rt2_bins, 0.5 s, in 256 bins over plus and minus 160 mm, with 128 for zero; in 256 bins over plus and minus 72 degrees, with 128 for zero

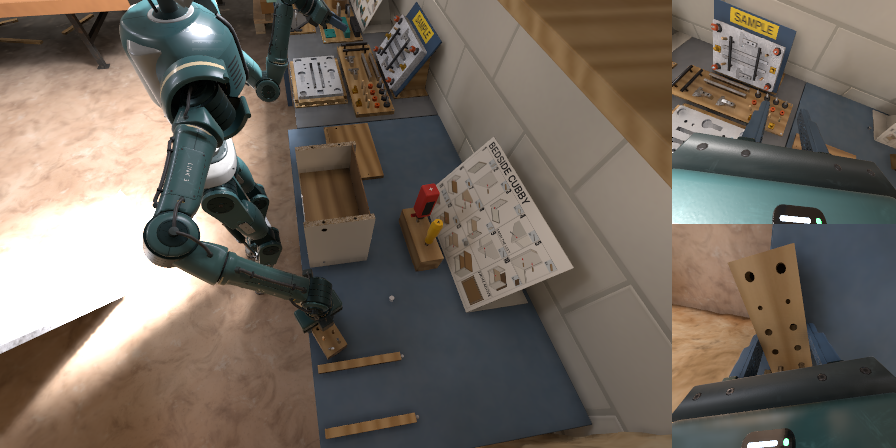R 153 -644 863, -1 0 -100, 98 22 -1, 59. L 517 187 1185, 82 0 -57, 0 -100 -1, 40. Base. Camera 110 -866 1712, 19 50 -85, 94 -34 1

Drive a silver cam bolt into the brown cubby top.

0 145 148 137 129 127 103 140 128 128 128 128 128 128 163 128 128 128
